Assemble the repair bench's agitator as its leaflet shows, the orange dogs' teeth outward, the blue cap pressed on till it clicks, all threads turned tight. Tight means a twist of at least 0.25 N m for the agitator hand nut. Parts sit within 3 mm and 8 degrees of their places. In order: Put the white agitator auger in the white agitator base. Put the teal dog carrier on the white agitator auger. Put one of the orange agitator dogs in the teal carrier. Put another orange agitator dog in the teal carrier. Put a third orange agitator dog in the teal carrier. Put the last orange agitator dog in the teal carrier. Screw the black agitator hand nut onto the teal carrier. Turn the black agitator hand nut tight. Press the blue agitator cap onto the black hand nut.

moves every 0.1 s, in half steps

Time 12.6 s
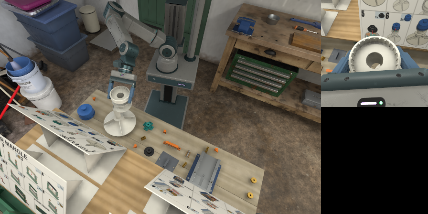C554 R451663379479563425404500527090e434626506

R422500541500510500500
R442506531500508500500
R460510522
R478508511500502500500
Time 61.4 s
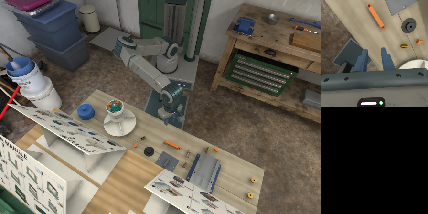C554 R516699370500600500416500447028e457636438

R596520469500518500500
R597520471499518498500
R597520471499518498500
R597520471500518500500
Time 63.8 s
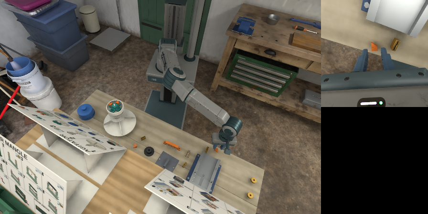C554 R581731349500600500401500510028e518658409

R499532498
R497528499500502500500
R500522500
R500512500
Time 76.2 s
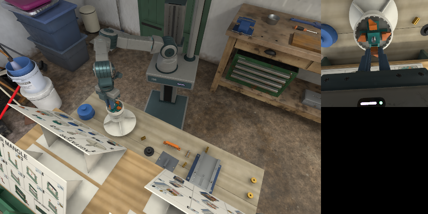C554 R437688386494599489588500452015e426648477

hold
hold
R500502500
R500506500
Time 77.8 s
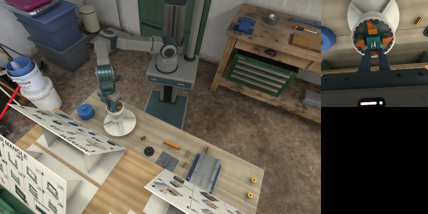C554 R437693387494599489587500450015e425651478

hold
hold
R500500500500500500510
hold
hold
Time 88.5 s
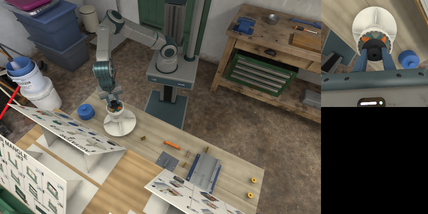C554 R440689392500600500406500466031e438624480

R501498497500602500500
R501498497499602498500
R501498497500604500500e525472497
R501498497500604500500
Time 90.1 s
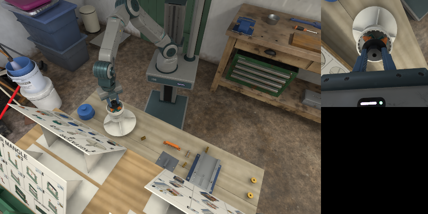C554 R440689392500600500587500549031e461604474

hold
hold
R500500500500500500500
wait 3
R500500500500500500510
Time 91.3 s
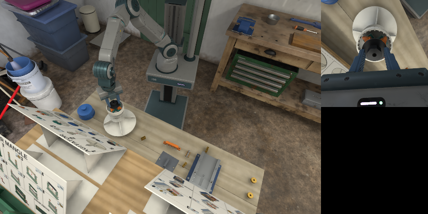C554 R441689392500600500588500548041e461604473

R500498500500422500500
R498498501500402500500
R500498500498396501500
R500500500500396500500e465524515
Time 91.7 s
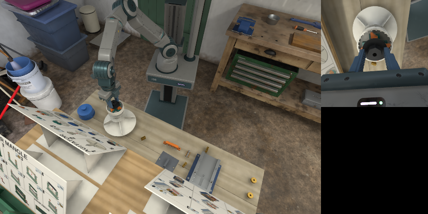C554 R441688392500600500538500592041e456607476

R500500500500396500500
R499500498500396500500
R500500500501396502500
R498500501501398502500e465532510
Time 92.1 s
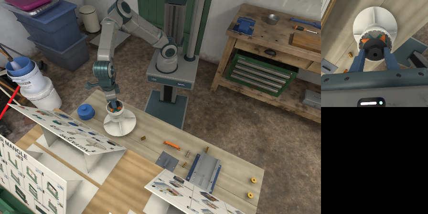C554 R441688392500600500462500592041e449612478

R498502501500398500500
R500502500500396500500
R502500499500396500500
R500500500500396500500
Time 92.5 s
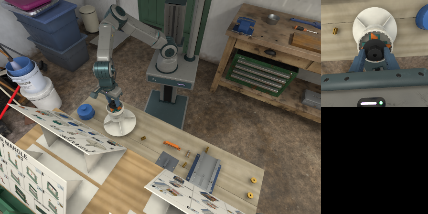C554 R441688392500600500408500538041e442619479

R498500501500398500500e470536503
R499500503500398500500
R500500500500396500500
R500502500500396500500
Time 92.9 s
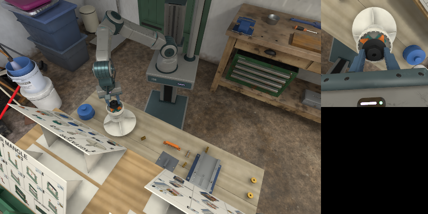C554 R440688392500600500407500462041e436627480

R500502500500396500500e479536497
R500500500501396502500
R500500500501396502500
R502500499500396500500e484534494
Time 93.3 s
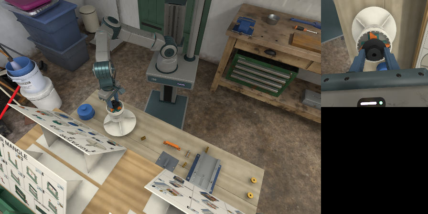C554 R441688392500600500462500408041e432634479

R500500500500396500500
R498500501500398500500
R500500500501400502500e488530493
R500502500501432502500
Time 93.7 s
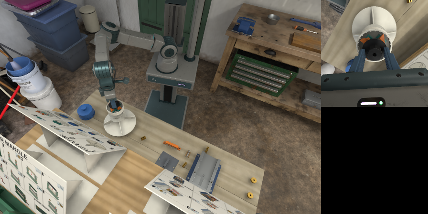C554 R440688392500600500537500407041e429641478

R500502500502472499500
hold
hold
R500502500500502500460
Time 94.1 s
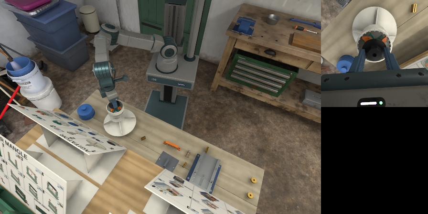C554 R440689392500600500548500412041e428642478

hold
R500500500
hold
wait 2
R500500500500542500500
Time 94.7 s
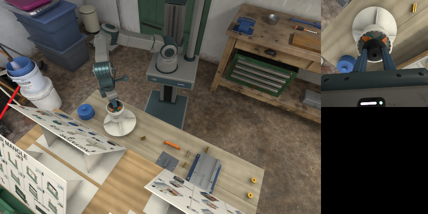C554 R441689392500600500544500410031e429642478

R500500500500586500500
R500500500500604500500e512472506
R500500500500604500500
R500500500500604500500
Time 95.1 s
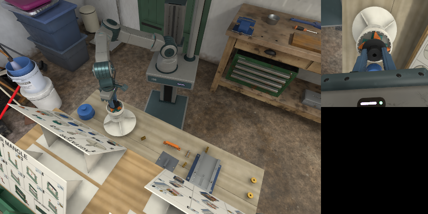C554 R440689392500600500470500405031e431636479

R500500500500604500500e515470504
R502500499500604500500
R502500499500604500500
R501500497500604500500
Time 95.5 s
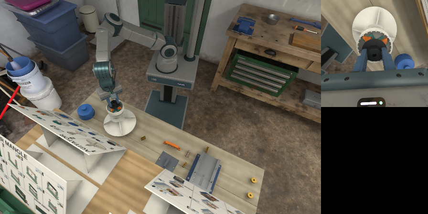C554 R441689392500600500411500454031e435629480

R501500497500604500500e520470499
R501498497500604500500
R501498497500602500500
R501498497498602501500
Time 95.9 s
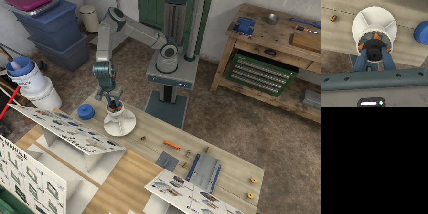C554 R441689392500600500405500530031e440621479

R501498497497604499500e526470499
R501498497499604498500
R501498497500604500500
R501498497498604501500
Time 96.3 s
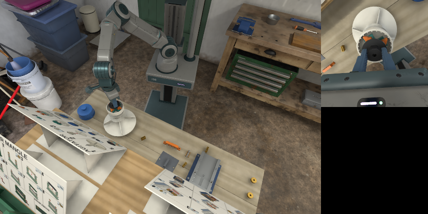C554 R441689392500600500454500589031e447615478

R501498497497604499500e529472495
R501498497500604500500
R501498497500604500500
R501498497498604501500
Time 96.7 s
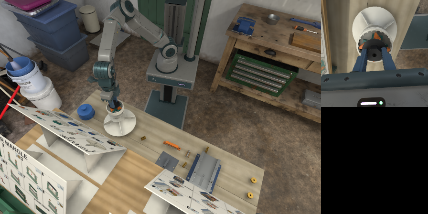C554 R441689392500600500531500595031e454609476

R501498497498602501500
R501498497497602499500e527482491
R501498497498596501500
R501498497498560501500
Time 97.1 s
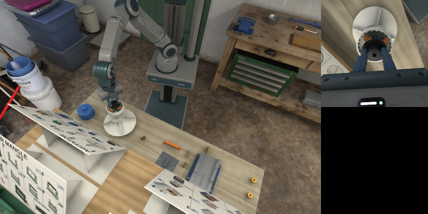C554 R440689392500600500586500552031e460604474

R501498497500522500500
hold
hold
R500500500500500500500
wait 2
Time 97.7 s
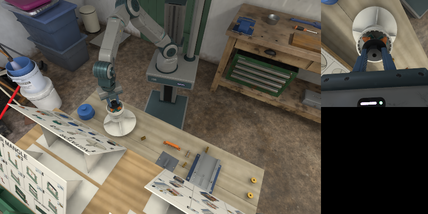C554 R440689392500600500588500547031e461604474

hold
R500500500500498500510
hold
R500500500500500500500
hold
R500500500500498500500
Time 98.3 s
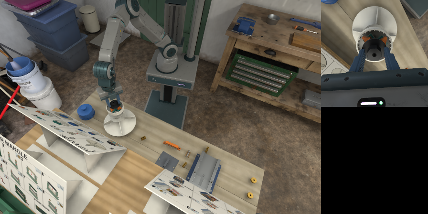C554 R441689392500600500588500547041e461604474

R500500500500464500500
R500498500500422500500
R498498501500400500500
R500498500498396501500
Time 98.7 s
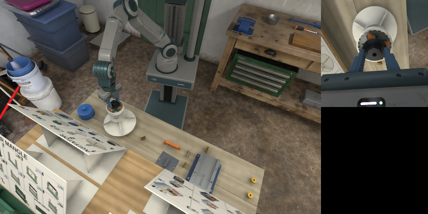C554 R441689392500600500556500583041e457606475

R500500500498396501500e464524513
R500500500500396500500
R497502499501396502500
R500500500501398502500
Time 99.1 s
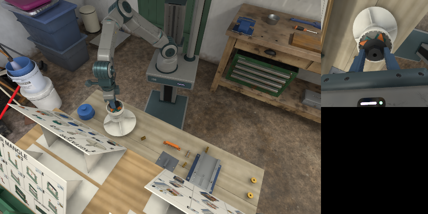C554 R440689392500600500480500598041e450611478

R501500502500398500500e467532509
R500500500500396500500
R498500501500396500500
R500500500500396500500
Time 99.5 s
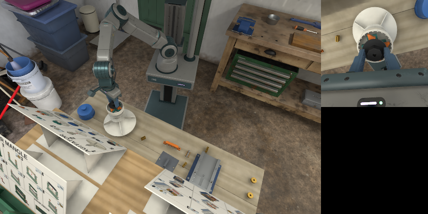C554 R441689392500600500417500556041e443618479

R500502500500396500500e468536502
R500502500500398500500
R500500500500398500500
R500500500501396502500
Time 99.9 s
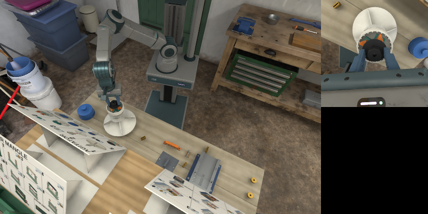C554 R441689392501600500402501481041e437625480

R500500500501396502500e477538498
R500500500500396500500
R498500501500396500500
R500500500500400500500
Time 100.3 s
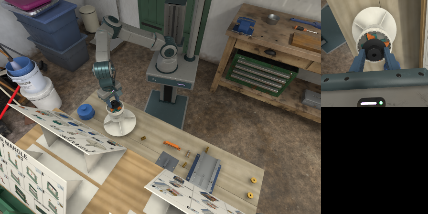C554 R440689392500600500444500417041e433633479

R500502500500432500500
R500502500500472500500
hold
hold
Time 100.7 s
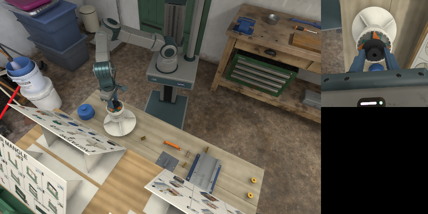C554 R441689392500600500473500404041e431635479

R500502500500502500460
hold
R500500500
hold
hold
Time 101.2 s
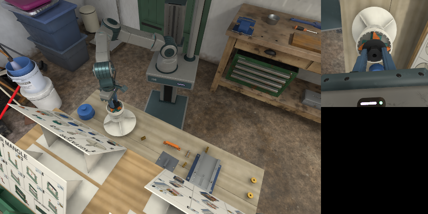C554 R441689392500600500472500404031e431635479

hold
R500500500500544500500e504492500
R500500500500586500500
R500500500500602500500
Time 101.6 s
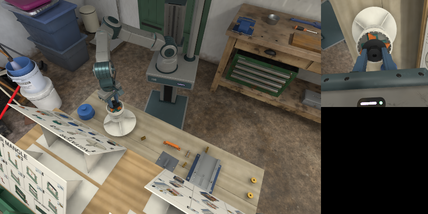C554 R441689392500600500436500423031e433633479

R500500500500604500500
R500498500500604500500e518470500
R500498500500604500500
R500498500499604498500
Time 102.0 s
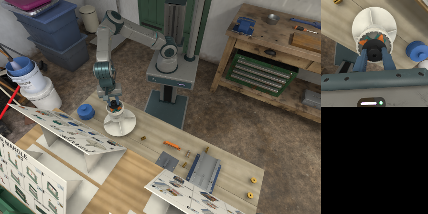C554 R441689392500600500400500492031e437626480

R500498500499604498500
R502498499500604500500
R502498499500604500500
R501498497499604498500e526472494
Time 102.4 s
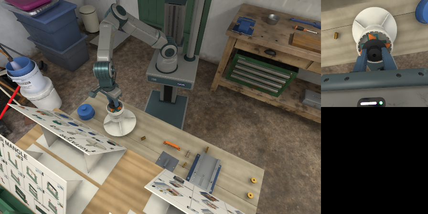C554 R440689392500600500424500565031e443617479

R501498497499602498500
R501498497499602498500
R501498497499604498500
R501498497499604498500e530474492
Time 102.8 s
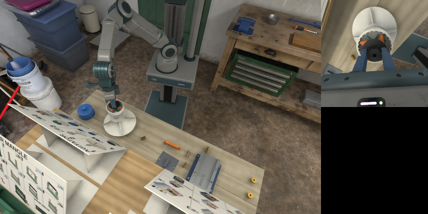C554 R440689392500600500492500600031e450611477

R501498497500604500500
R501498497498604501500
R501498497498604501500
R501498497500604500500e529482491
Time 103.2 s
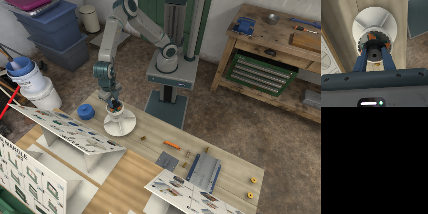C554 R440689392500600500565500576031e457606475

R501498497497596499500
R501496497497560499500
hold
hold
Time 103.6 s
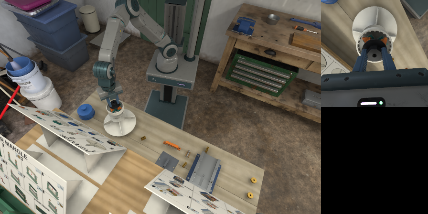C554 R440689392500600500588500548031e461604474

hold
R501496497500500500510
hold
hold
hold
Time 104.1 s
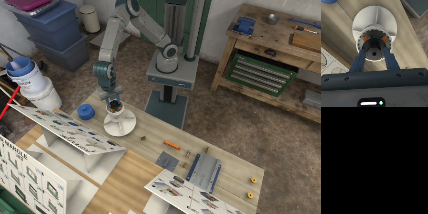C554 R441689392500600500588500548041e461604473

R498502501500476500500
R500502500500434500500
R498502501500406500500
R500500500500396500500e467522514
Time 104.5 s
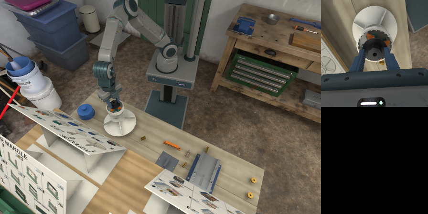C554 R441689392500600500561500579041e458606475

R500500500500396500500
R500500500501396502500
R500500500499396503500e466526512
R501500502500396500500
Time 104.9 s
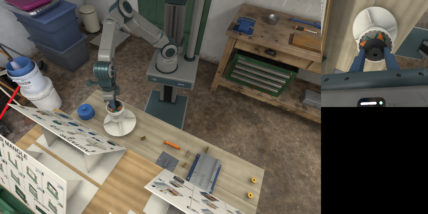C554 R441689392500600500486500599041e450611477

R499500503500398500500
R500500500500398500500
R500500500500396500500
R497500499500396500500e467538505
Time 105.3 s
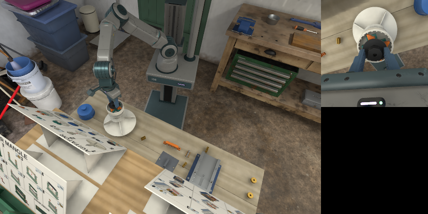C554 R441689392500600500420500561041e444617479

R500500500500396500500
R500502500500396500500
R500502500500398500500
R500500500501398502500
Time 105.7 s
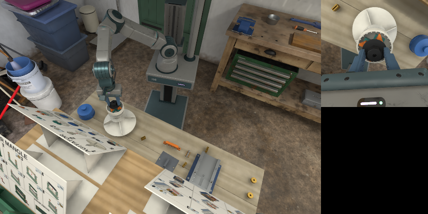C554 R441689392501600500401501487041e438625480

R500500500501396502500e477536498
R501500502500396500500
R498502501500396500500
R500500500500396500500
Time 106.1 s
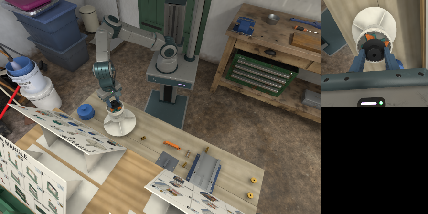C554 R440689392500600500439500420041e433632480

R502500499500420500500e487528495
R500502500500462500500
hold
hold
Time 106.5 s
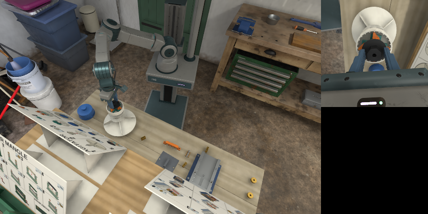C554 R441689392500600500472500404041e431636479

R500500500500500500460
hold
hold
hold
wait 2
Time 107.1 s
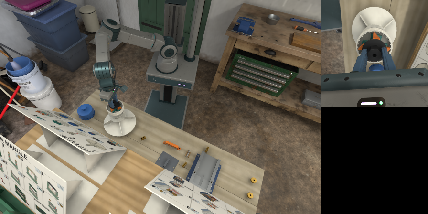C554 R441689392500600500472500404031e431636479

R500500500500544500500
R500500500500588500500
R500500500502604499500e516470501
R500500500502604499500
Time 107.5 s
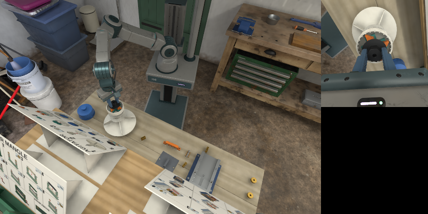C554 R441689392500600500422500438031e434631480

R500500500500604500500
R500500500500604500500
R500500500500602500500e521470499
R500500500499602498500
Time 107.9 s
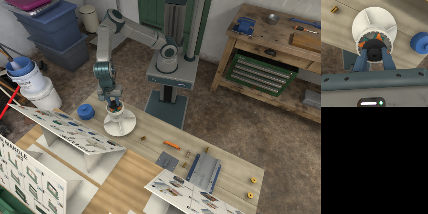C554 R441689392500600500401500511031e438624480

R502498499499604498500
R501498497500604500500
R501498497500604500500
R501498497499604498500e527472496
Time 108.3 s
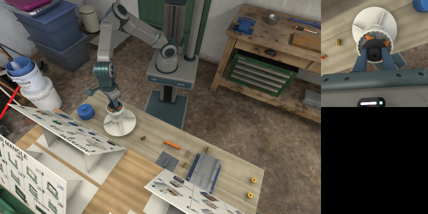C554 R440689392500600500438500578031e445616479

R501498497499604498500
R501498497500604500500
R501498497500604500500
R501498497498604501500e530476492
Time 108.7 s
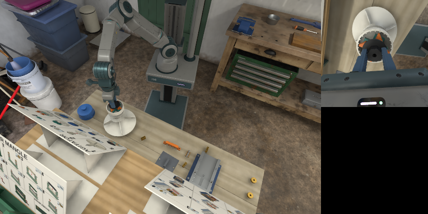C554 R440689392500600500512500599031e452610477

R501498497498604501500
R501498497500602500500
R501498497500602500500
R501498497498596501500
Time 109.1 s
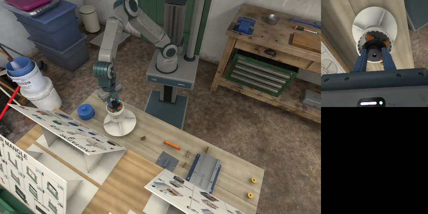C554 R440689392500600500578500563031e458605474

R501498497498560501500
R501498497498522501500
hold
hold
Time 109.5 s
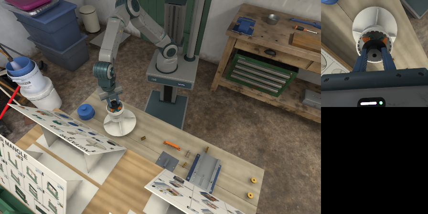C554 R440689392500600500588500547031e461604473

R501498497498498501510
hold
hold
hold
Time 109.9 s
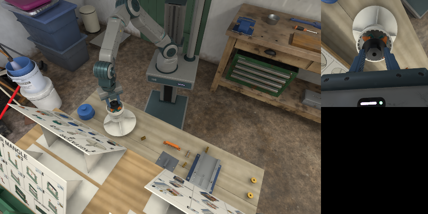C554 R441689392500600500588501548041e461604474

R500500500500492500500
R500500500500456500500e481510507
R498500501500418500500
R499500503500400500500
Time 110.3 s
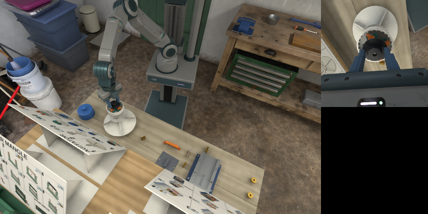C554 R440689392500600500561500579041e458606475

R500500500500396500500
R500500500501396502500e465526510
R498502501501396502500
R500502500500396500500
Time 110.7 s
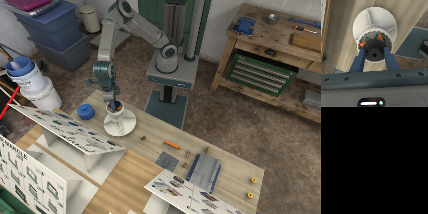C554 R441689392500600500486500599041e451611477

R502500499500396500500
R500500500500398500500e466532508
R498500501500398500500
R498500501501396502500
